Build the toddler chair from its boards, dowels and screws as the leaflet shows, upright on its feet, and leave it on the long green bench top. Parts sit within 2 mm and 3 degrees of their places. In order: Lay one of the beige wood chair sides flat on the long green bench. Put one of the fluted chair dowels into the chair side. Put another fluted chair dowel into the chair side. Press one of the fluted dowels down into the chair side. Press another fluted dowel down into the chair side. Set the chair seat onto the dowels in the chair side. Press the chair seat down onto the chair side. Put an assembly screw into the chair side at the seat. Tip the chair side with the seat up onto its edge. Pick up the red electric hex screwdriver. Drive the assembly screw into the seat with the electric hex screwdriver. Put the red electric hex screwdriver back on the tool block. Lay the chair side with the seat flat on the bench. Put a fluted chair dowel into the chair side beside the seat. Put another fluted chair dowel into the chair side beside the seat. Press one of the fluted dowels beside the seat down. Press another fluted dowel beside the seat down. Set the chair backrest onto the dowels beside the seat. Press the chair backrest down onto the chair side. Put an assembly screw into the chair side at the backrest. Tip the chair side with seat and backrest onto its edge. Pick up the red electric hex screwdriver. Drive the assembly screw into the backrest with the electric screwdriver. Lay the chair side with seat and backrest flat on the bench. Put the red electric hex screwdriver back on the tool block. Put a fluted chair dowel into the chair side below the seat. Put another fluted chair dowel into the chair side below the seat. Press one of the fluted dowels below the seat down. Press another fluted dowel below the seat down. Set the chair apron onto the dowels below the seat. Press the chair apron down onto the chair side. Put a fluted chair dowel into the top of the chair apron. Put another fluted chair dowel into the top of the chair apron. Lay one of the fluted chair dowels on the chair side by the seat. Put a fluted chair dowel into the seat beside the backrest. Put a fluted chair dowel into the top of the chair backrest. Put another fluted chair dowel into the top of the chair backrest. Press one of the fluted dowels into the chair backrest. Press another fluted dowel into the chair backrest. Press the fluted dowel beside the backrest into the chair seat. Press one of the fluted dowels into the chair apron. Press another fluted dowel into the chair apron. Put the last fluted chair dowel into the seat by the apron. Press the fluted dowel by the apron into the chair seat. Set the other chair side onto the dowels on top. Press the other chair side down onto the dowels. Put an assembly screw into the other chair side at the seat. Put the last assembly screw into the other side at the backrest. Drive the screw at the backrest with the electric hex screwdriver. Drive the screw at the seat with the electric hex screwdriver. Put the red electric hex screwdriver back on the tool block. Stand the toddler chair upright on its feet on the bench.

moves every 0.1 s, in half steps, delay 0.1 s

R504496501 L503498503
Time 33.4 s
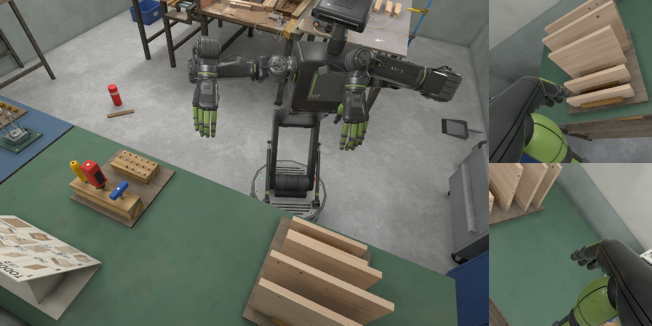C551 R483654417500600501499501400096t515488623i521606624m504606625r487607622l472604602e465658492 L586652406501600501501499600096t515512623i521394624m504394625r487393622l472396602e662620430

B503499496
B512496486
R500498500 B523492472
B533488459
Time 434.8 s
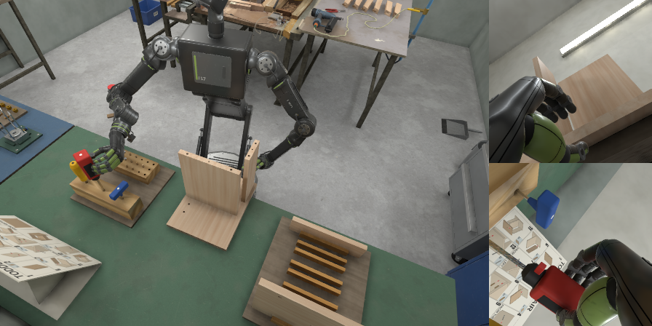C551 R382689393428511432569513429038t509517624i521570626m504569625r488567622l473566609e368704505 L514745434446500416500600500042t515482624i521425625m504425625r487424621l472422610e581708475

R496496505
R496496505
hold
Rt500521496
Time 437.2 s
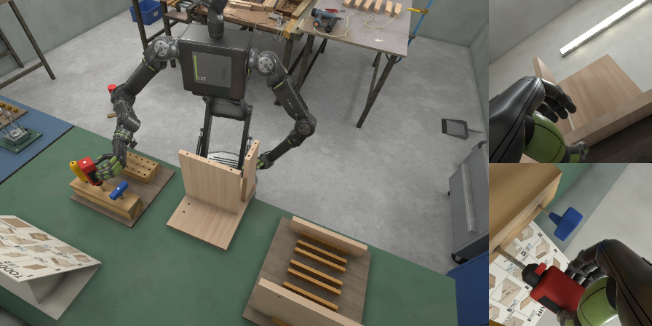C551 R381700393428511432569513429038t508517624i521570626m504569625r488567622l473566609e370708509 L514745434446500416500600500042t515482624i521425625m504425625r487424621l472422610e581708475

R501522503
R501516503
R499510502502500501500
hold
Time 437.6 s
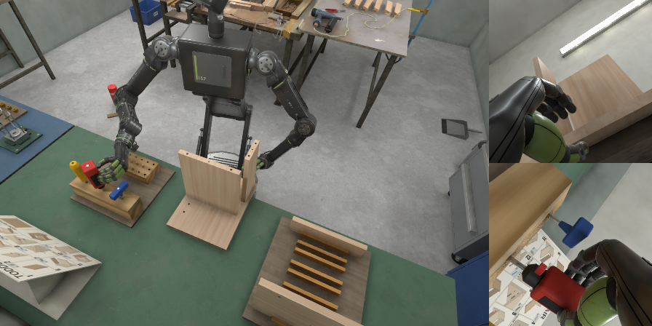C551 R382704394428510432569513429038t508517624i521570626m504569625r488567622l473566609e372710510 L514745434446500416500600500042t515482624i521425625m504425625r487424621l472422610e581708475

hold
Rt500515497i500493498m500495498r500497499
Rt500505500i500498500m500498500r500499500
Rt500499500i500501500m500501500r500501500l500501500
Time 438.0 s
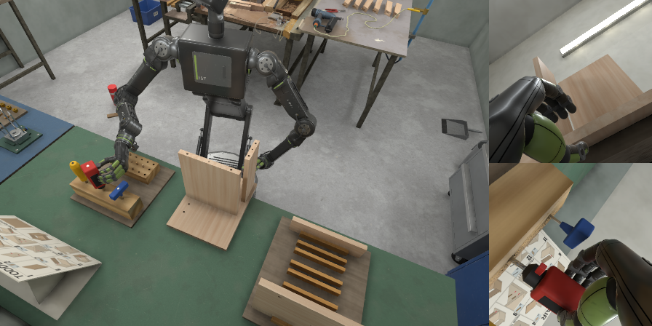C551 R382704394427511432569513429038t508516624i521570625m504569625r488567622l473566609e372710510 L514745434446500416500600500042t515482624i521425625m504425625r487424621l472422610e581708475

Rt500497500i500503500m500504500r500504500l500504500
Rt500496500i500505500m500505500r500506500l500506500
Rt503489500i500515500m500515500r500514500l500516500
Rt505494500i500512500m500512500r500514500
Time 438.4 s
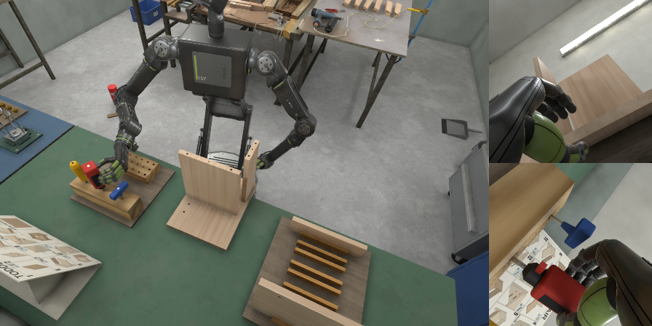C551 R381705394427511432569514429045t508513624i521573626m504572625r488571622l473569609e372710510 L514745434446500416500600500042t515482624i521425625m504425625r487424621l472422610e581708475

Rt505498500i500507500l501509500
Rt504502500l500504500
Rt503502500i500499500l500504500
Rr499500500
hold
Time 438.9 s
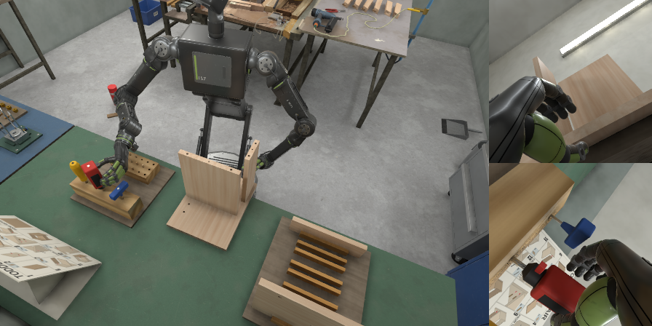C551 R381705393427511432569514429061t514508624i521585626m504584625r488585622l473585609e372710510 L514745434446500416500600500042t515482624i521425625m504425625r487424621l472422610e581708475

R500496500
hold
R504494506
R524474525
R546452546
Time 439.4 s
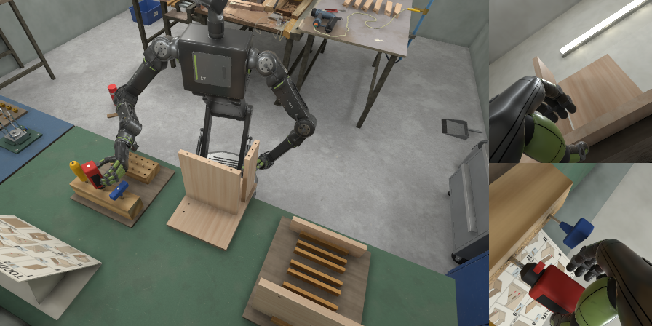C551 R382704394427511432569514429060t515509624i521584626m504584625r487585622l473587609e372710510 L514745434446500416500600500042t515482624i521425625m504425625r487424621l472422610e581708475

R557442555
R554446554498502499500
R532464532
R511486511
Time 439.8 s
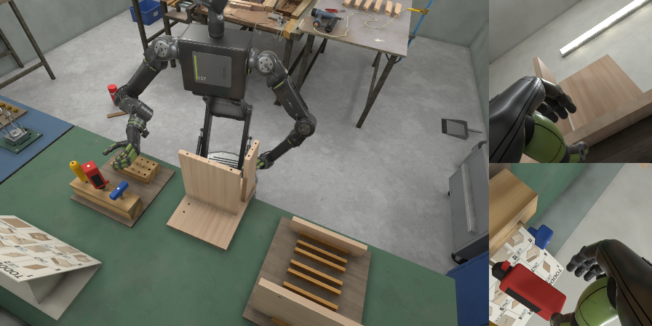C551 R394693405428511432569513429060t515509624i521584626m504584625r487585622l473587609e372710511 L514745434446500416500600500042t515482624i521425625m504425625r487424621l472422610e581708475

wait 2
R499498502
hold
Rt500498500i500503500m500495498r500499499
Rt500492501i498510501m500481489r501484495l501493501
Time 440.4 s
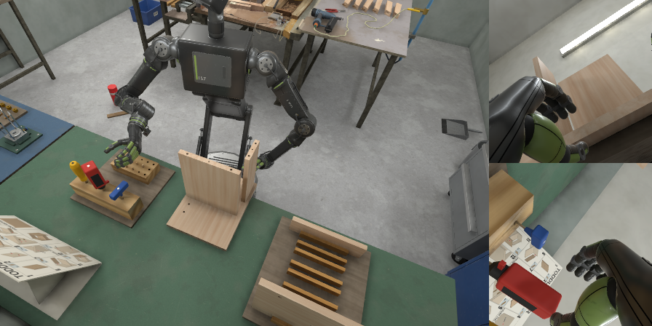C551 R394692405427511432569513428060t515509624i521584626m504584625r487585622l473587609e372711510 L514745434446500416500600500042t515482624i521425625m504425625r487424621l472422610e581708475

Rt500484500i496517499m501464470r501464479l504470495
Rt500483499i495517498m502467457r502459456l506453473
Rt500488498m502482463r503475454l505463455
Rm501496481r501493469l502486459
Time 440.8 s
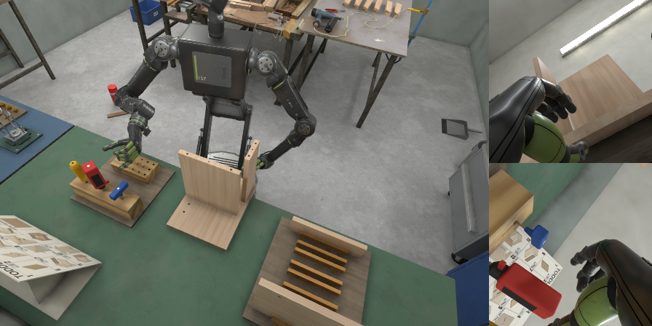C551 R394692405427511432569513428066t515494624i517601625m505548594r489547598l477553602e372711510 L514745434446500416500600500042t515482624i521425625m504425625r487424621l472422610e581708475

Rm501500493l500500479
Rm500500498l500502494
Rr500500499l501500498
Rl501500498
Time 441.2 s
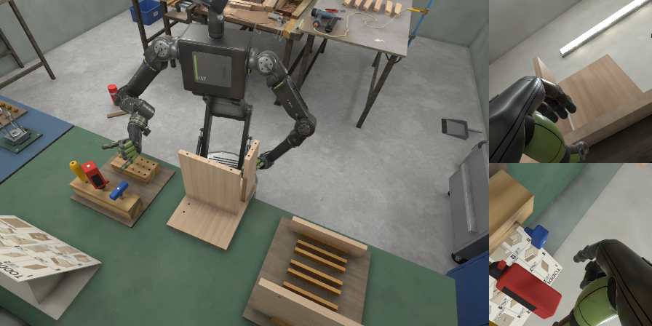C551 R394692405427511432569513428071t515488623i515605624m506544574r490540567l479539561e372711510 L514745434446500416500600500042t515482624i521425625m504425625r487424621l472422610e581708475

hold
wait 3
R503506508513498490500t501502500i500497501
R505514515525496480500t500511502i499482502
R506516517529496477500t500515501
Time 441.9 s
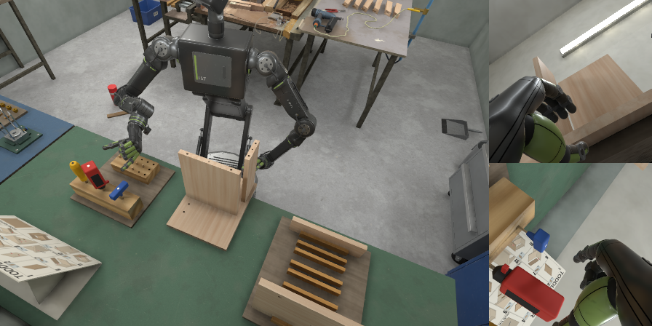C551 R394694406429518432570514430068t515490623i515603624m506544574r490540566l479539560e372710510 L514745434446500416500600500042t515482624i521425625m504425625r487424621l472422610e581708475

R508516518529496477500t500514500i500487500
R509516516529496475500t500510500i501490500
R507516516529496475500t500513500i501489500
R505516515529496477500t500514500i500488500
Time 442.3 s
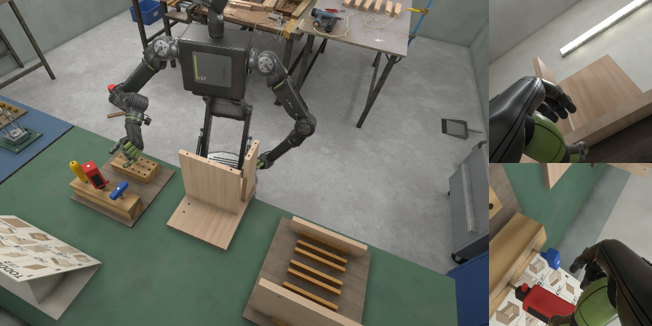C551 R397699410436545437575516436041t515507624i515583626m506544574r490540566l479539560e369706507 L514745434446500416500600500042t515482624i521425625m504425625r487424621l472422610e581708475

R504516517529496477500t500511500i500488500
R507516516529496477500t500509500i500488500
R507518516529498477500t500509500i500489500
R505518515529498477500t500510500i500494500
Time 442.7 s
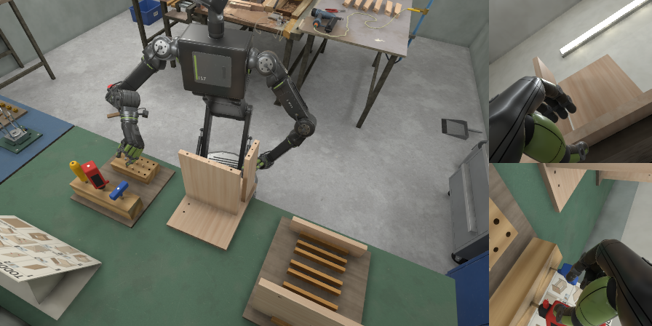C551 R398704414448567448579516441019t515521625i515567626m506544574r490540566l479539560e367703504 L514745434446500416500600500042t515482624i521425625m504425625r487424621l472422610e581708475

R505518515529496475500t500501499i500496499
R505518515529496475500t500504499i501493498m500500498r500501498l500501498
R505520515529496477500t500501500i500498500m500500501r500501500l500501500
R505520515529496477500t500506499i500496499m500500499r500500499l500500499
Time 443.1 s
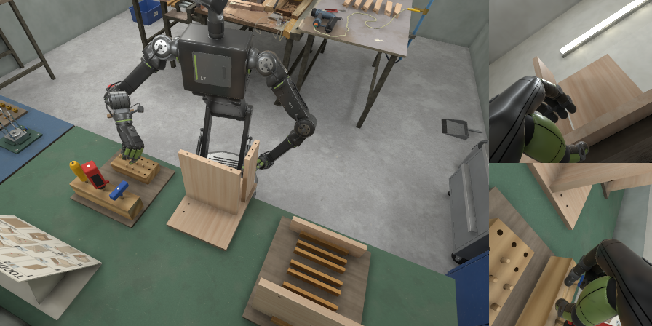C551 R400709417462585463583514447009t515527624i516559624m506544573r490540565l479539558e367701502 L514745434446500416500600500042t515482624i521425625m504425625r487424621l472422610e581708475

R505518515529496477500m500500497r500500497l500500498
R507520514529496477500t500500501i500501500m500500501r500500501l500500501
R507522514529496477500t500502500i500499500m500499500r500501500l501500500
R505522515529496477500t500500501i499505501m500500502r500500502l500500502
